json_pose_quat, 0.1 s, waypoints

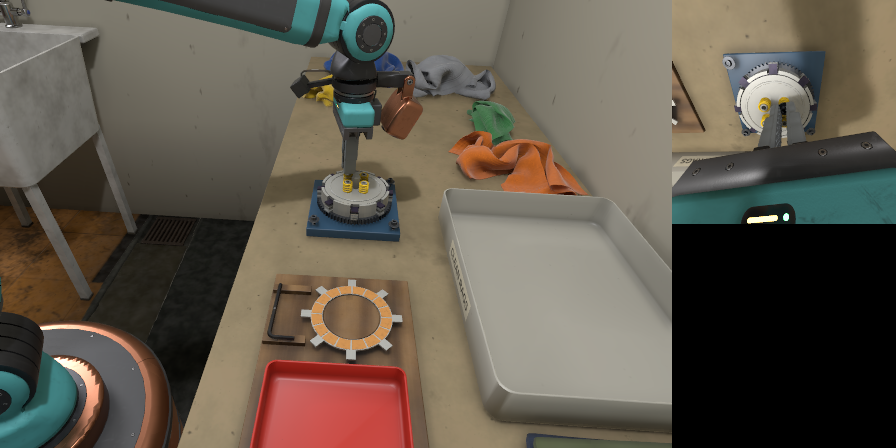R 693 19 96, 0 0 -100, 22 98 0, 9. Camera 421 -573 460, 31 73 -61, 93 -37 4
{"arm": {"position": [0.693, 0.019, 0.096], "rotation": [0.002, -0.110, -0.994, 0.000], "gripper": 0.009}}

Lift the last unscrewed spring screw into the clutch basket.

{"arm": {"position": [0.693, 0.019, 0.095], "rotation": [0.002, 0.193, -0.981, 0.001], "gripper": 0.000}}
